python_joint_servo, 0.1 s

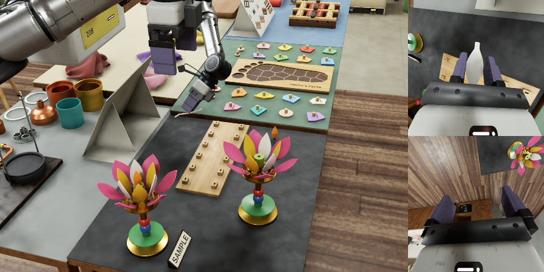R joints 111 64 -86 101 104 -110 40, 469 -388 650, 0 0 -100, 0 100 0, 94. L joints 41 59 -90 111 99 -60 36, 244 220 170, -52 -47 -72, -13 87 -48, 36. Torso joints 553. Base. Camera 761 -1086 975, -28 78 -55, 95 31 -5
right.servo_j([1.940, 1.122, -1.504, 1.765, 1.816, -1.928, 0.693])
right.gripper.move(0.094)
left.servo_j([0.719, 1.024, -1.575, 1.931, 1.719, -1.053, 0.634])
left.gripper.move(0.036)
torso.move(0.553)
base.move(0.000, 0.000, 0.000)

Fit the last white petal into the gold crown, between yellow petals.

left.servo_j([0.800, 0.972, -1.535, 1.993, 1.688, -1.136, 0.472])
left.gripper.move(0.029)
